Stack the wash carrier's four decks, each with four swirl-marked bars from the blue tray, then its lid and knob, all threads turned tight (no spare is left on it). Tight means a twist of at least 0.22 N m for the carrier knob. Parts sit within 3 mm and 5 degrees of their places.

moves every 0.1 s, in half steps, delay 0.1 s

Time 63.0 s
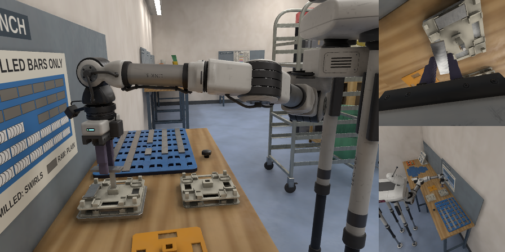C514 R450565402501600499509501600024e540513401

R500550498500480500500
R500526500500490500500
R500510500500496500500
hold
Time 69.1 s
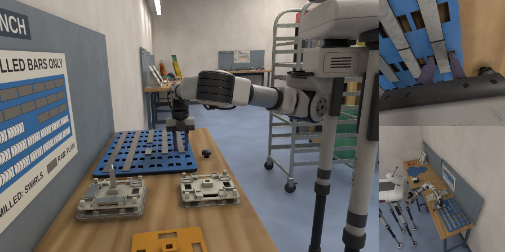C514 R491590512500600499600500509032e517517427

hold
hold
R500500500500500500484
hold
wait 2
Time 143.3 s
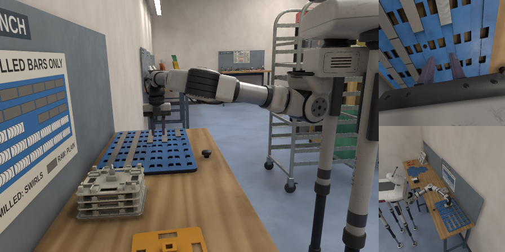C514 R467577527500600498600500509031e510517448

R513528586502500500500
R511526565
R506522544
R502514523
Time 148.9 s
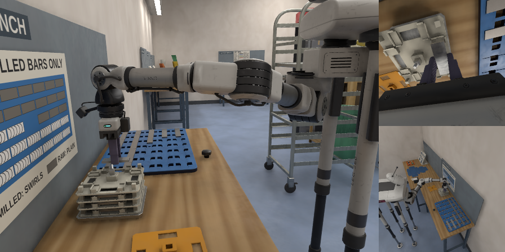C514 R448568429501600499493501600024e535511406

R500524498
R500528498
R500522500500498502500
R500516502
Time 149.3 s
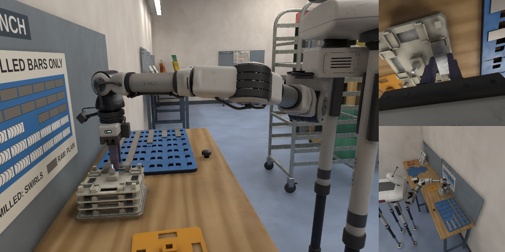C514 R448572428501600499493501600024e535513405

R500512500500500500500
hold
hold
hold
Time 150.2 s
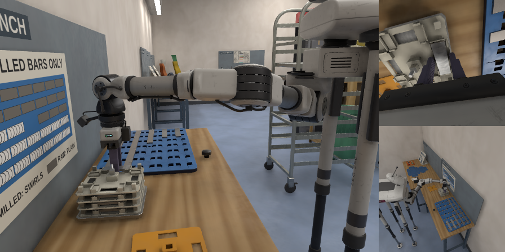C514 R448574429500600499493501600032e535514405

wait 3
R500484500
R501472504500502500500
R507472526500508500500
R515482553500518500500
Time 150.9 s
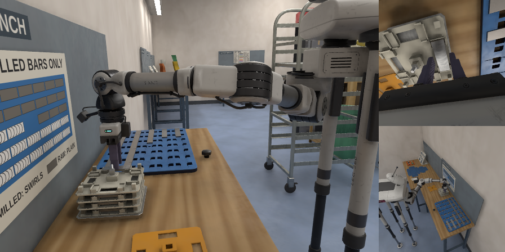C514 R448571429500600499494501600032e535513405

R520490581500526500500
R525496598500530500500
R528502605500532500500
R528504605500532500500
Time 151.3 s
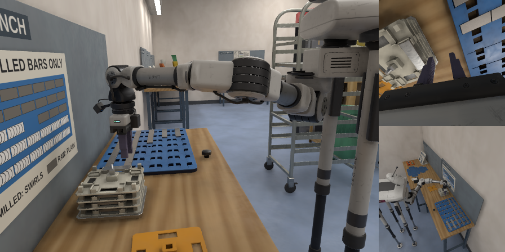C514 R453569447500600499513501599032e534510407

R526506604500534500500
R526506604500534498500
R528506605500534498500
R528508605500532500500
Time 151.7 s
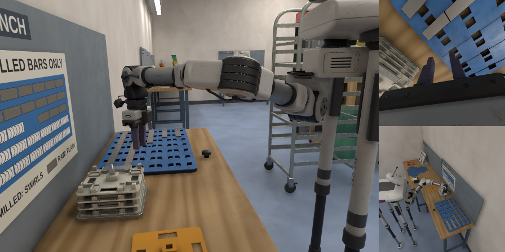C514 R459570469500600498537501593032e530510412

R528508605500532500500
R528508605502532500500
R528510605502532500500
R526510604500534500500
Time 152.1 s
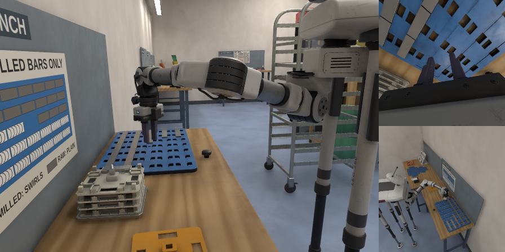C514 R465572491500600499557501582032e523510421

R525510606500534498500
R528510605500532498500
R528512605502532500500
R526512604502532500500
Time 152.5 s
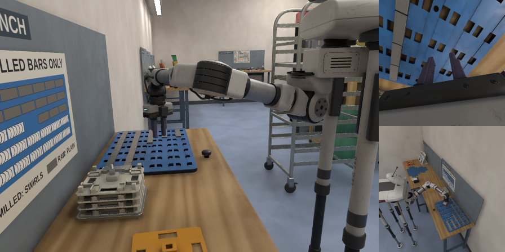C514 R470574513500600498575501566032e516511433

R526512604500534500500
R528514605500534500500
R528514605500532500500
R528514603502532500500
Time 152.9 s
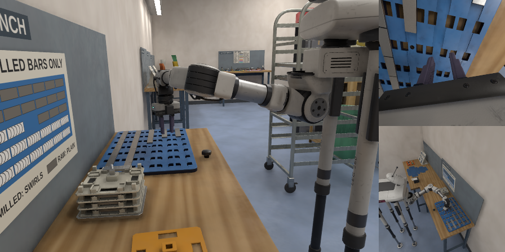C514 R476577535500600498589501546032e510514449

R526516602502532500500
R526518602500532500500
R525520596500530500500
R521520585502528500500
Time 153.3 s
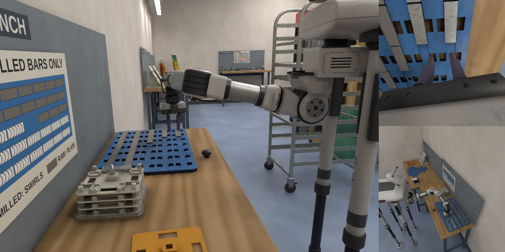C514 R482580556500600498597500524032e507517468

R515520564502522500500
R511518543500514500500
R506512521500508500500
hold
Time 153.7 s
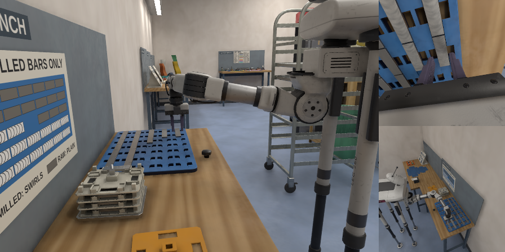C514 R485584568500600498600500510032e508521481

hold
hold
R498512502
R498522502
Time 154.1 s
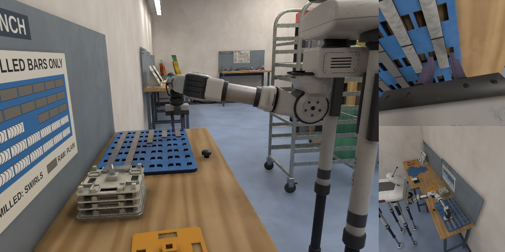C514 R485585569500600499600500509032e508521482

R500528502
R500524500502500502500
R500516500
hold
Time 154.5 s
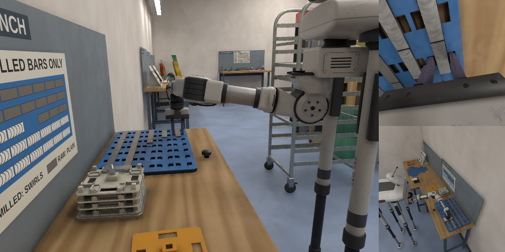C514 R485590569499600499600501509032e507524482

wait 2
R500498500500500500484
hold
R500500500
hold
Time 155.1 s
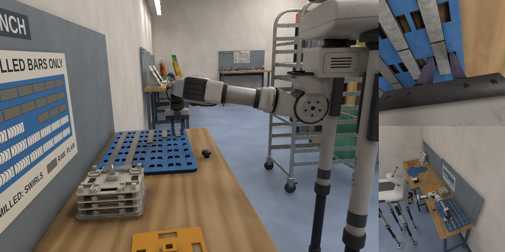C514 R485590569499600499600501509031e507524482

hold
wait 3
R500488500
R499474496
R492464476
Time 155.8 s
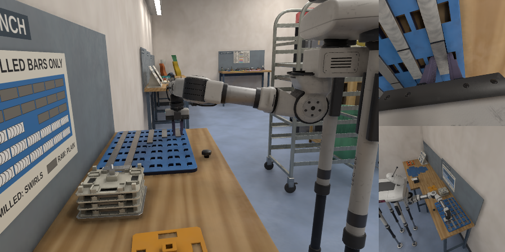C514 R485590569499600499600501509024e507524482

R485462450
R476466422
R471470403
R466474394
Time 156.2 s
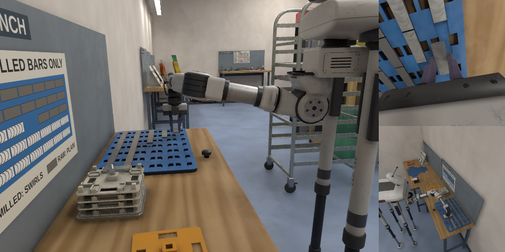C514 R482582559499600500600501509024e507519473

R467478392
R466480394
R466480394
R465482392
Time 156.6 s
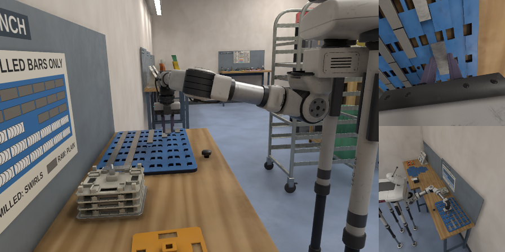C514 R475577537499600500600501509024e509516453

R465484392
R467486392
R467486392498502500500
R467486392
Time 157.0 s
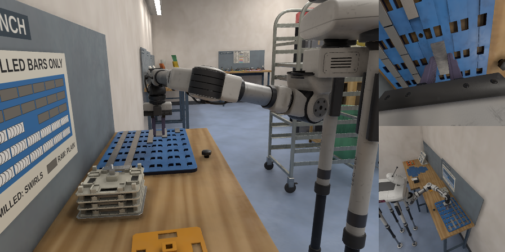C514 R468574515500600500600500509024e514515437

R465486392
R465488392
R465488392
R467488392
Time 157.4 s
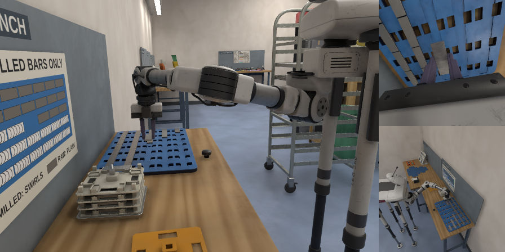C514 R460571492500600499600500508024e520515424

R467488390
R467490390
R465492392
R465492392
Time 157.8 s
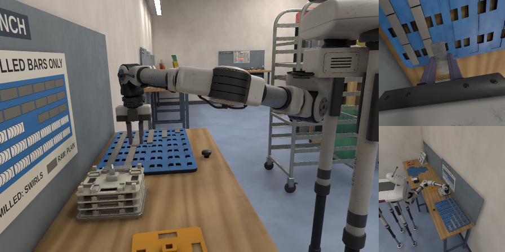C514 R453569469500600499600500508024e525515415

R467492392
R467494392500502500500
R467494392
R465496392
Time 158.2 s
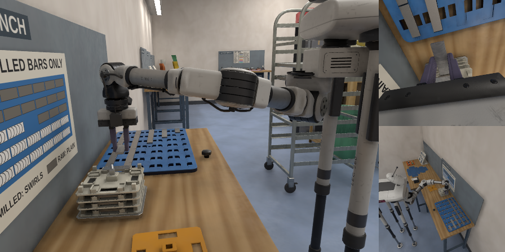C514 R446567447500600499600500507024e528516411

R467496392
R469500401
R471504411
R478510433
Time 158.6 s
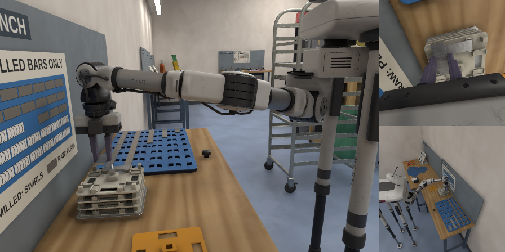C514 R439566424500600500600500507024e527518411

R484512454
R492508476
hold
hold
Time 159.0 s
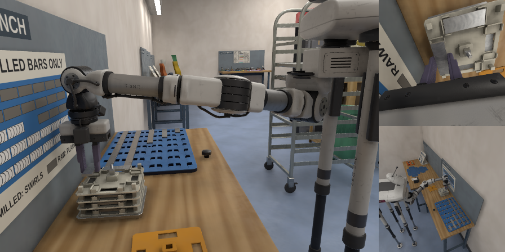C514 R435568414500600499600500507024e525520414

hold
hold
R498510502500500498500
R496520501
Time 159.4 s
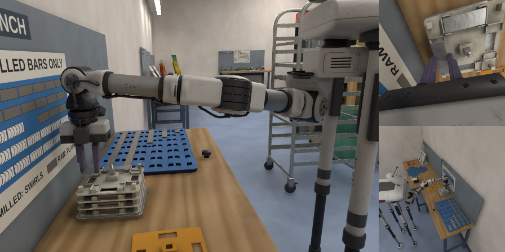C514 R435568413500600499600500507024e525520414

R496526501
R498522500
R500516500
R500512500
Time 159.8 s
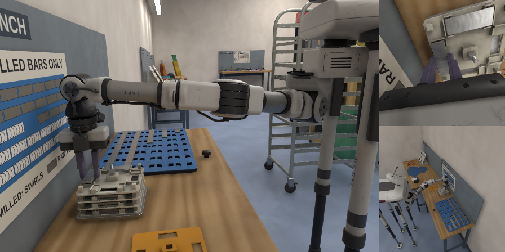C514 R435573414501600499600499507024e524522414

hold
hold
hold
R500500500500500500510
R500500500500500500508
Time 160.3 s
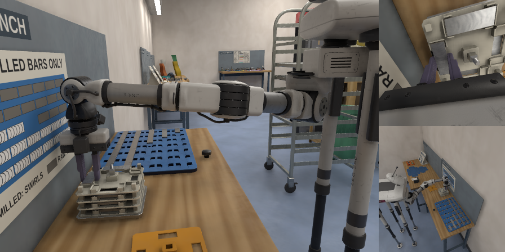C514 R435574414501600499600499507024e524523414

hold
hold
hold
hold
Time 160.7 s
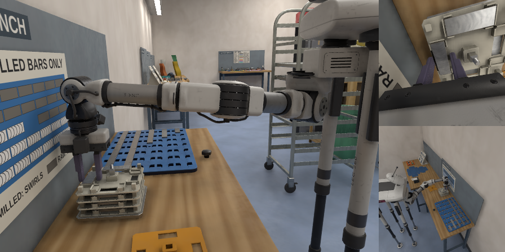C514 R435574414501600499600499507033e524523414

hold
hold
R500484500
R501470504
R507470530
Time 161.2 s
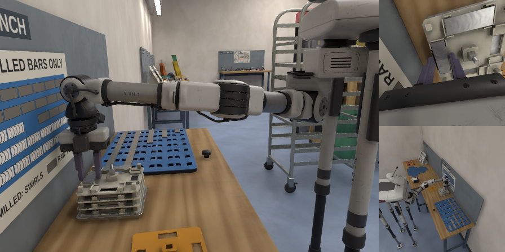C514 R435572414501600499600499507032e524522414

R514482559
R518492589
R521496606
R524500614
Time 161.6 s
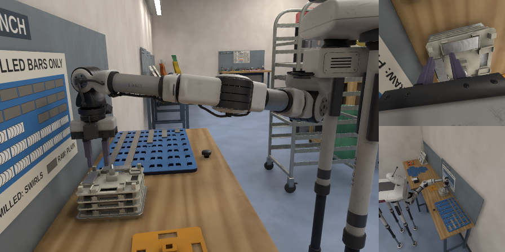C514 R438569428501600499600499507032e526519413

R524502614500498500500
R524504614
R526506616
R526506616
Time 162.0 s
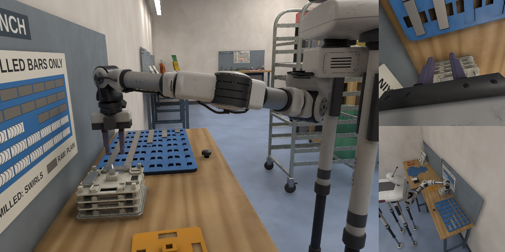C514 R443569452501600499600500508032e525518414

R524506614
R524508614
R524510614
R524510616
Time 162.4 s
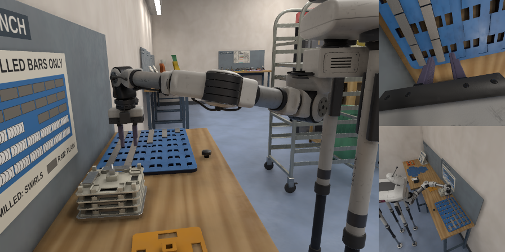C514 R448571476501600499600500508032e521517421

R524508616
R524510614
R526510615
R526512615
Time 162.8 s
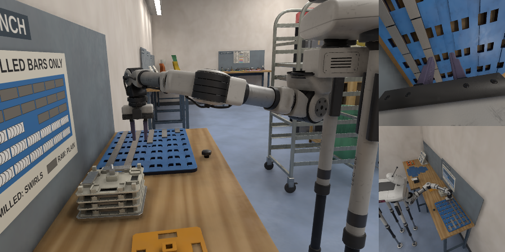C514 R453573500500600499600500508032e515517432

R524512614
R524512614500498500500
R524512614
R524514614
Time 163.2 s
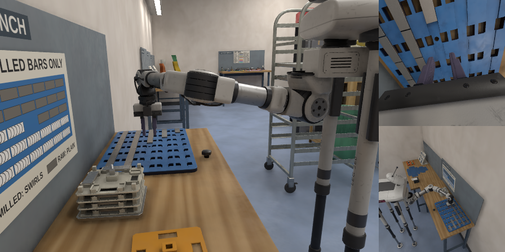C514 R459575524500600498600500509032e510518448

R524516614
R526518615502500500500
R524518612
R522518604
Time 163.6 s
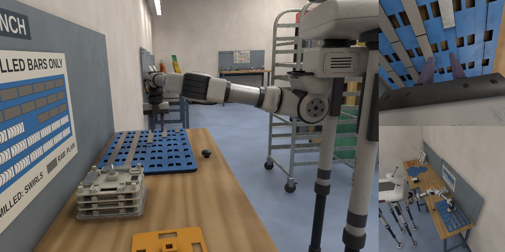C514 R464579548500600499600500509032e507520466

R520520593
R516522570
R509520548
R504512525
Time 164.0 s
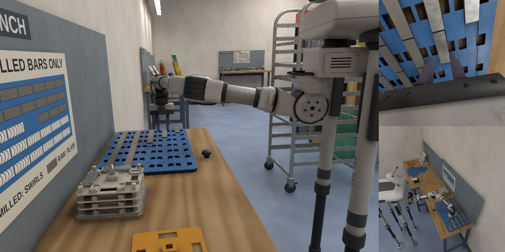C514 R468583565500600499600500509032e508523484

hold
hold
hold
R500512498
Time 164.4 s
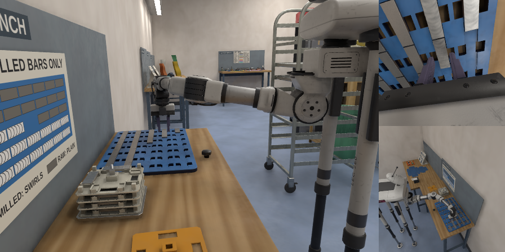C514 R468584567500600499600500509032e508524487

R500526498500498502500
R500532498
R500526498
R502514500
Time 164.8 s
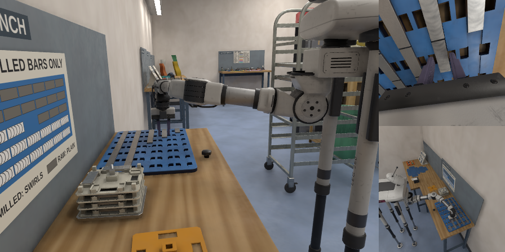C514 R468589567499600499600501510032e508526486

hold
hold
R500500500
R500500500500500500484
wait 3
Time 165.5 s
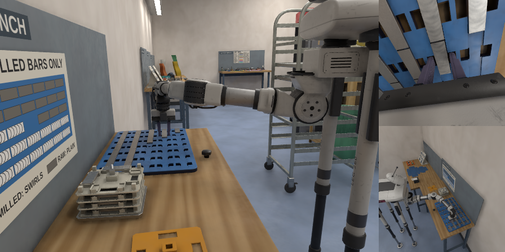C514 R468590567499600499600501510032e508527486

hold
hold
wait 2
R500486500
R499472496
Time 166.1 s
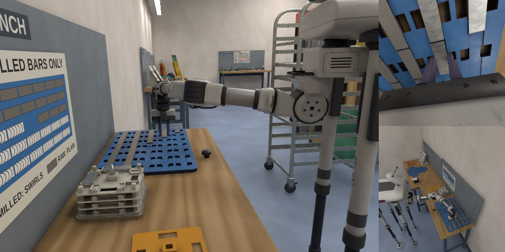C514 R468590567499600499600501510024e508527486

R498464475
R499462449
R497464418
R496468398
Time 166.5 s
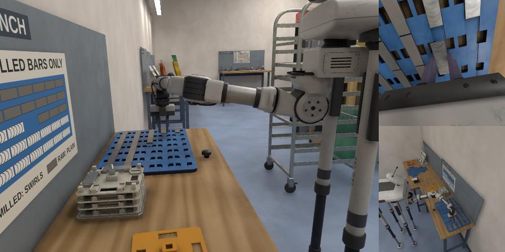C514 R468583560499600499600501510024e507523480

R496472389
R498476388
R498478388
R497480386498502500500
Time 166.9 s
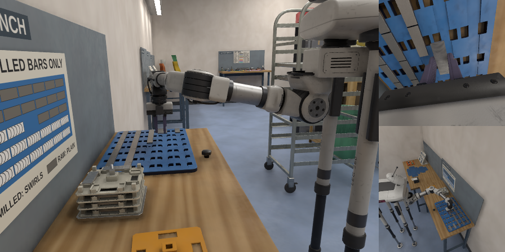C514 R467577537499600499600501510024e508518459

R496482386
R496482386
R496482387
R496484386
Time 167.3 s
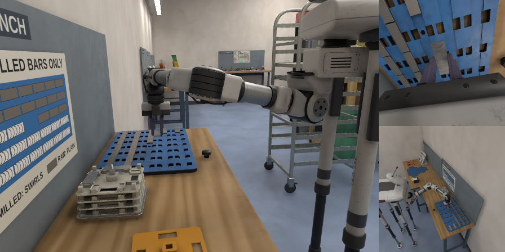C514 R467573513499600499600501509024e513515438

R496486386
R496486386
R496486386
R496486387
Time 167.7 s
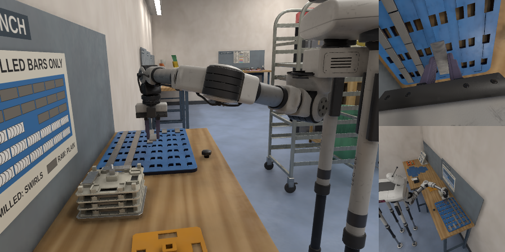C514 R466570489499600499600501509024e522514421

R496488387
R498490386
R498490386
R496490386
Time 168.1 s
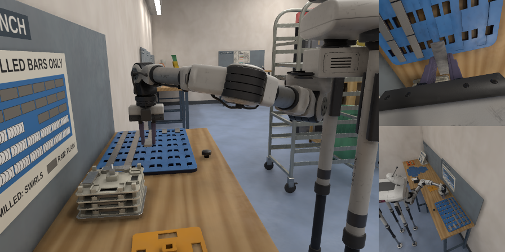C514 R465568465500600499600500509024e532514408

R497490386
R496492386
R496494386498502500500
R496496387
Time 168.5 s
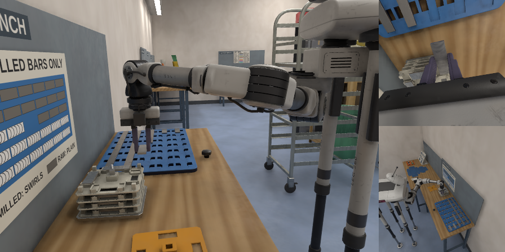C514 R464566441500600499600500509024e542514399

R497500396
R497502406
R499506427
R499510449
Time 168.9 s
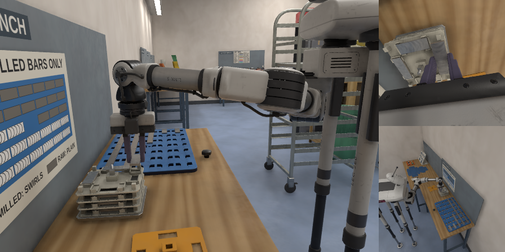C514 R463566420500600499600500508024e549516393

R498508475500500500500
R499502492
hold
hold
hold
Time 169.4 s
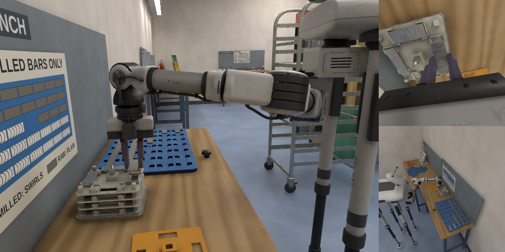C514 R463567415500600499600500508024e550517392

hold
R497516504
R495530503
R495534503
R498526502
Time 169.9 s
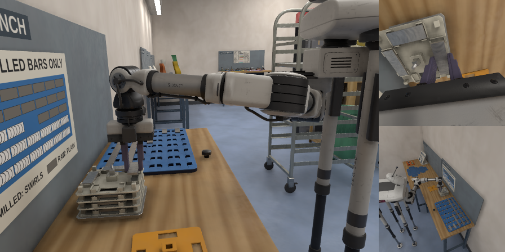C514 R463570416500600499600500508024e550518392

R500516500
R500510498
hold
R500502500
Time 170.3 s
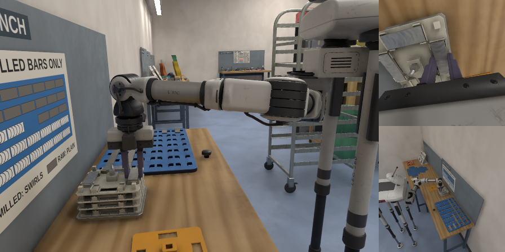C514 R463574416500600499600500508024e550520392

hold
hold
R500500500500500500510
R500500500500500500508
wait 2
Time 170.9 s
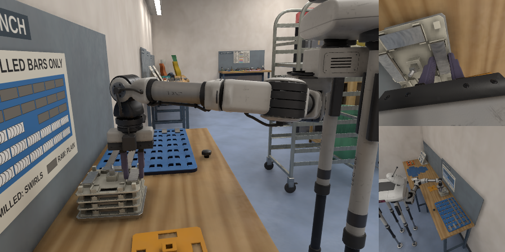C514 R463575416500600499600500508034e550520392

hold
hold
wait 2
R500484500
R499470506
